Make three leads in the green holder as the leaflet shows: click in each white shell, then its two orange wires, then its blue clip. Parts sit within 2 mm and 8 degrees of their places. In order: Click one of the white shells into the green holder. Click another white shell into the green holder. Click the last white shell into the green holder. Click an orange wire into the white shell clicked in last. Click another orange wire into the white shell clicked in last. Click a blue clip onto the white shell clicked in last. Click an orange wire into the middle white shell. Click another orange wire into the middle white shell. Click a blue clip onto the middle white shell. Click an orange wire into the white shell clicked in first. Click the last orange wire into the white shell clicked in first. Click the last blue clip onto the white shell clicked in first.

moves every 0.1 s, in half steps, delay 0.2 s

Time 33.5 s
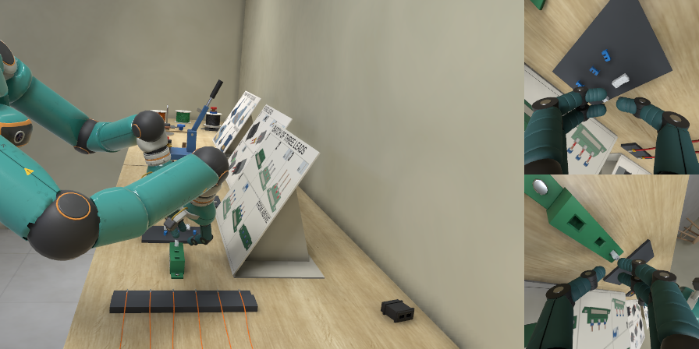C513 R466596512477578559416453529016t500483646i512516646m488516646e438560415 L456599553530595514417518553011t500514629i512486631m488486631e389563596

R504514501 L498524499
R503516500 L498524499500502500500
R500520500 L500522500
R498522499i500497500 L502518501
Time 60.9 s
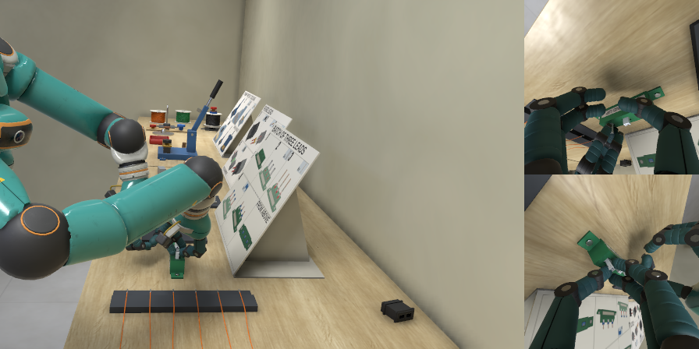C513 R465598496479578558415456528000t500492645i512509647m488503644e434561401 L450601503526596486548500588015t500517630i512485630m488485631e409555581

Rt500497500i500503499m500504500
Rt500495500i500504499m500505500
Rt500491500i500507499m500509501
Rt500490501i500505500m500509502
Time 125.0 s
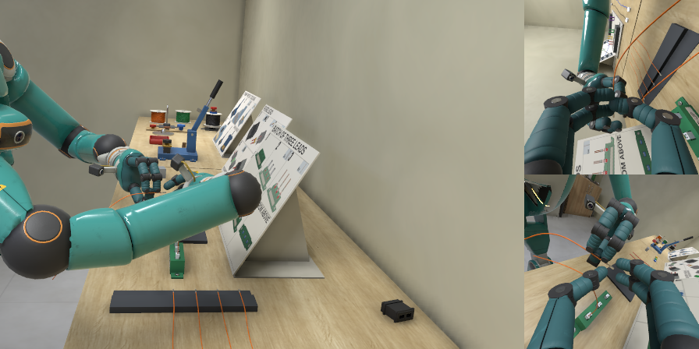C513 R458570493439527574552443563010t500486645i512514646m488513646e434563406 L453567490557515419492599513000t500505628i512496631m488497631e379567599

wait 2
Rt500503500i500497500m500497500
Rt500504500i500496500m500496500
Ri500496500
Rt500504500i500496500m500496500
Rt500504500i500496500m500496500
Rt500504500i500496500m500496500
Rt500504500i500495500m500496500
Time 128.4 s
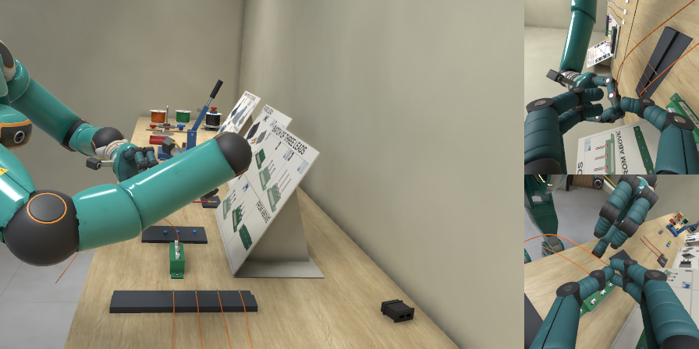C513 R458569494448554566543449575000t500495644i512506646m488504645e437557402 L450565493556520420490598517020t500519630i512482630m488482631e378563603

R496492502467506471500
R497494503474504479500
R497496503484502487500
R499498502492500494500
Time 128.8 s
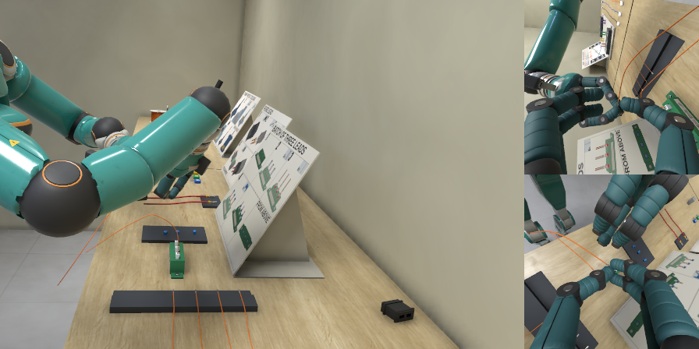C513 R458568494464577553536460584000t500495644i512506646m488504645e442547402 L449563494554525420487597521020t500519630i512482630m488482631e380558605

hold
hold
hold
L501504498503502497500t500498500i500502500m500502500
L505510497503502493500t500497499m500502499
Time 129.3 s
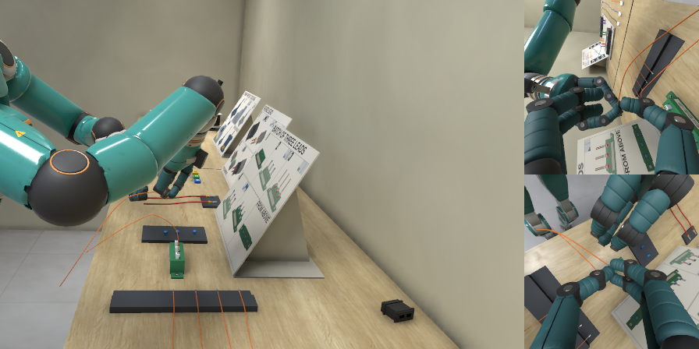C513 R458568494470583547535464587000t500495644i512506646m488504645e444544403 L449563494554525420487597521020t500519630i512482630m488482631e380558605

L507514495505502491500t500496500i500503500m500503500
L506516492505502491500t500499500i500501500m500501500
Ri500494498 L509512489503502493500t500498499i500502499m500502499
L509508489t500501500i500501500m500501500
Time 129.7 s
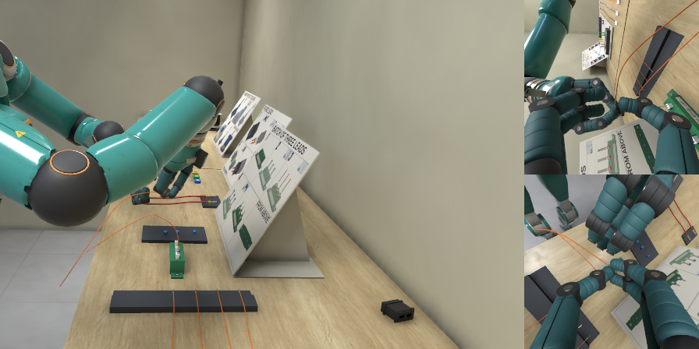C513 R458568494469583547535464587000t500495644i512506646m488504645e444544403 L450565493554524420492597524015t500516629i512484630m488484630e381559604

L509504489t500499499i500502499m500502499
L505502491t500501500i500500501m500500501
Lt500498499i500502499m500502499
Lt500500501i500500501m500500501
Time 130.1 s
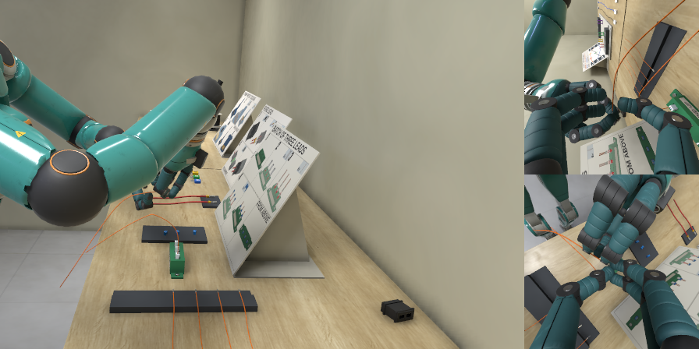C513 R458568494469583547535464587000t500495644i512506646m488504645e444544403 L452567491555524420495597525013t500516629i512486630m488486630e383561602

Lt500498499i500502499m500502499
Lt500501501i500499501m500499501
Lt500499500i500501500m500501500
Lt500496501i500504501m500504501
Li500505500
Lt500496500i500505500m500505500
Lt500496500i500505500m500505500
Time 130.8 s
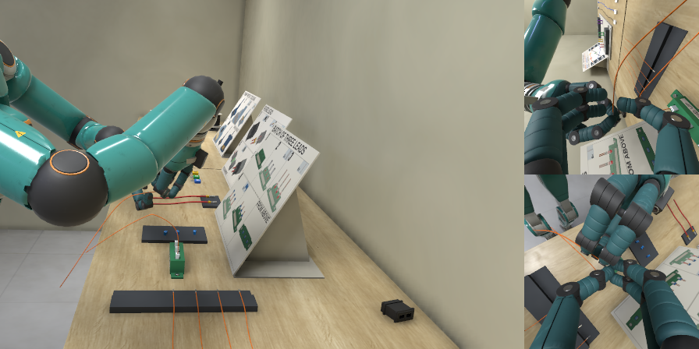C513 R457568494469583547535464587000t500495644i512506646m488504645e444544403 L452567490555524420495597525011t500515629i512487630m488486630e383561601

Lt500496500i500505500m500505500
Li500504500m500505500
Lt500496500
Lt500499499i500502499m500502499
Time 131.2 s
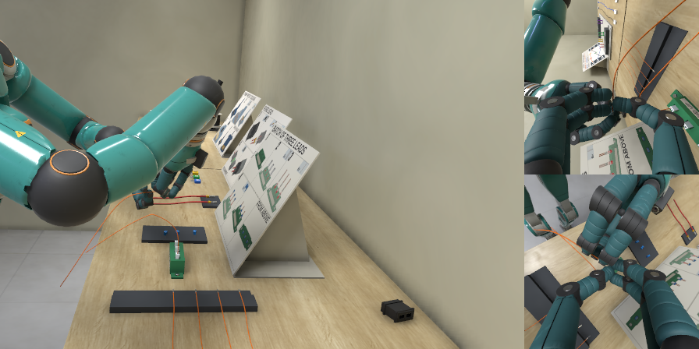C513 R457568494469583547535464587000t500495644i512506646m488504645e444544403 L452567490555524420495597525000t500509629i512493631m488493631e383561601

Lt500497498i500504498m500503498
hold
hold
Lt500496498m500503498
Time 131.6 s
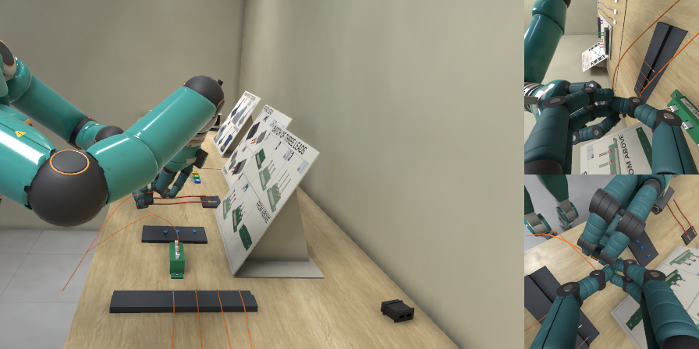C513 R458568494469583547535464587000t500495644i512505646m488504645e444544403 L452567490555524420495597525000t500508629i512495631m488495631e383561601

Li500504498
Lt500495497i500505497m500504498
L500500503
hold
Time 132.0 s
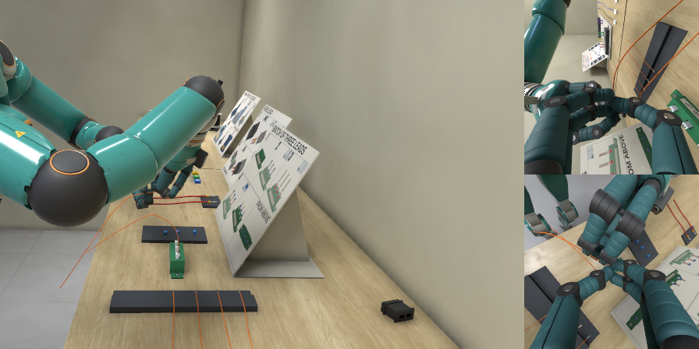C513 R458568494469583547535464587000t500495644i512505646m488504645e444544403 L452567490555524420495597525000t500508629i512495631m488495631e383561601

Ri500494497
hold
hold
Rt500503499i500496498m500497499
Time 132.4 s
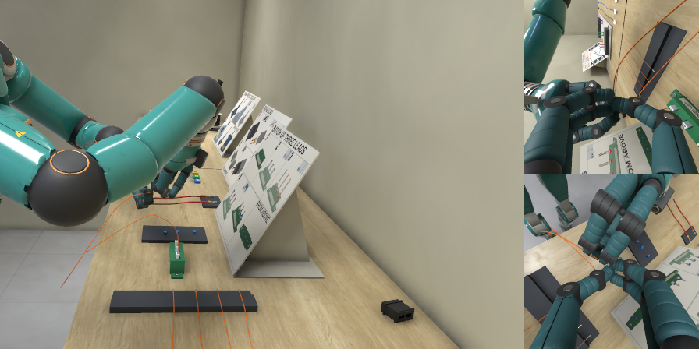C513 R458568494469583547535464587000t500495644i512506646m488504645e444544403 L452567491555524420495597525000t500508630i512495631m488496631e383561602

Rt500501500i500499500m500499500
Rt500499500i500501500m500501500
Rt500498500i500502500m500502500
Rt500497500i500503500m500504500
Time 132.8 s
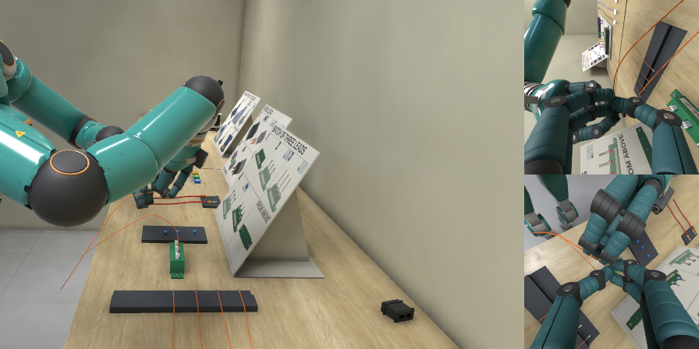C513 R458568494469583547535464587000t500495644i512506646m488504645e444544403 L452567491555524420495597525000t500508630i512495631m488496631e383561602

Rt500495500i500504500m500505500
Rt500493501i500505500m500506501
Rm500505501
Rm500504501
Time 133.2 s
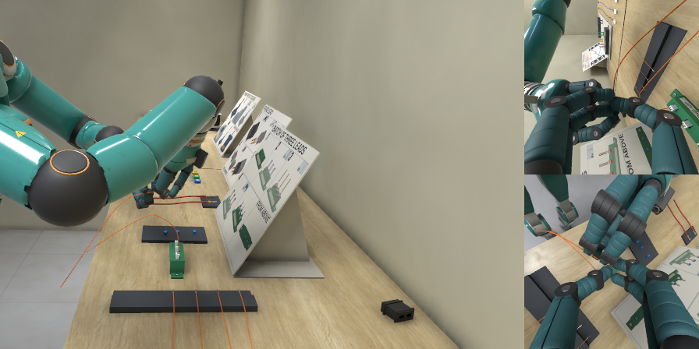C513 R457568494469583547534464587000t500492644i512509646m488507645e444544403 L452567491555524420495597525000t500507629i512495631m488496631e383561602

hold
Rt500499500
R503498500t500499500
R507494498
R513486493501498498500
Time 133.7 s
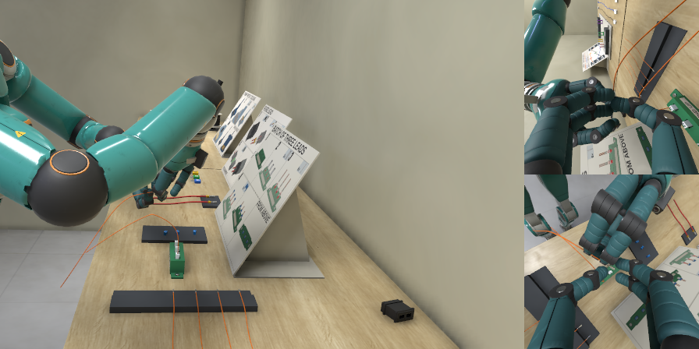C513 R458568494469583547535464587009t500486645i512513646m488513646e444544403 L452567491555524420495597525000t500507629i512495631m488496631e383561602

R520482485501494493500
R522484466499484482500
R517494447500474472500 L500500500499500502500
R503516438499466463500 L504504501494498508500
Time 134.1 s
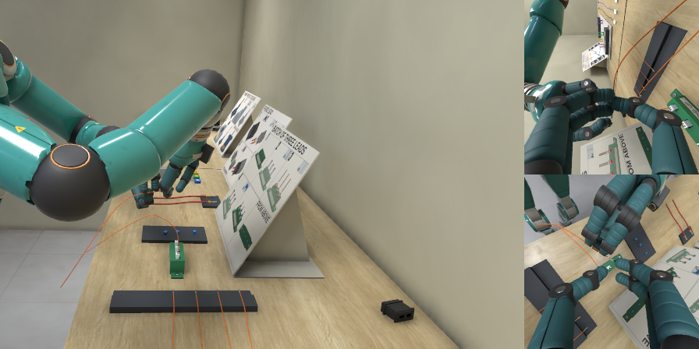C513 R461565491471584546530462588010t500486645i512513646m488513646e445542403 L452567491555524420495597525000t500507629i512495631m488496631e383561602

R488542439498462458500 L510512503485494519500
R472566449496458458500 L519522505471490536500
R460584457493456458500 L526532509458486548500
R460588473491456460500 L532536511452486556500
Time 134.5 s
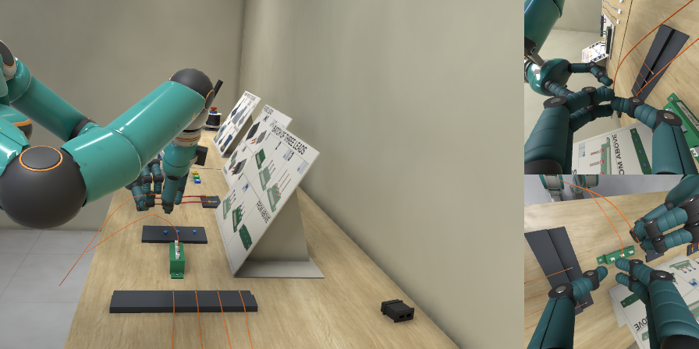C513 R462569480483589541500458591010t500486645i512513646m488513646e441542392 L453568491555523419488597519000t500507629i512495631m488496631e382562601

R466580488489456460500 L532538511449486559500
R478570511487456462500 L532538508451486561500
R489562527485456465500 L528538507451490561500
R494554536484458466500 L523536506449490559500
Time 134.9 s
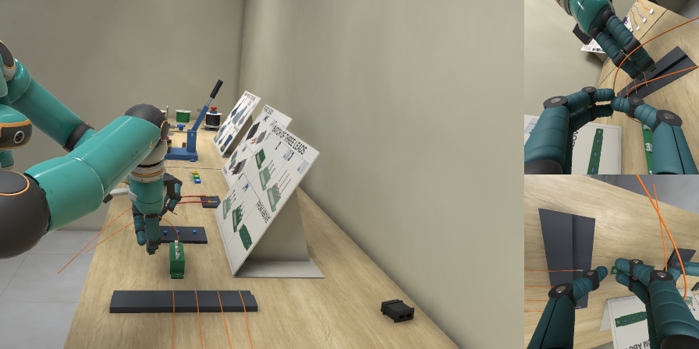C513 R454587473499594533459469586010t500486645i512513646m488513646e434547384 L460575493555517418450585484000t500507629i512495631m488496631e381565599

R497548536484462469500 L518536509451490561500
R496534527486472479500 L506536505451492561500
R497520516490482487500 L502532504455494556500
R497510507495492493500 L498526499466496542500
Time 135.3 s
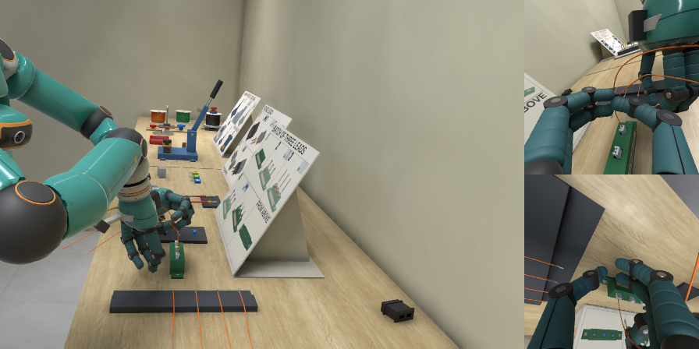C513 R452600481515596524426495567010t500486645i512513646m488513646e436552391 L465584495555509417421536451000t500507629i512495631m488496631e392554600

R500502503500498497500 L498514499479498526500
L498506499489500514500
hold
hold
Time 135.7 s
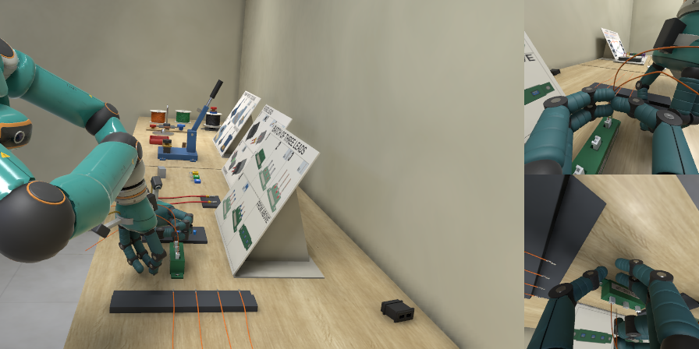C513 R452602482518596522423500563010t500486645i512513646m488513646e437553394 L465588495555505417417503445000t500507629i512495631m488496631e397551599

hold
hold
L506504502500500497500
L510506503498500496500
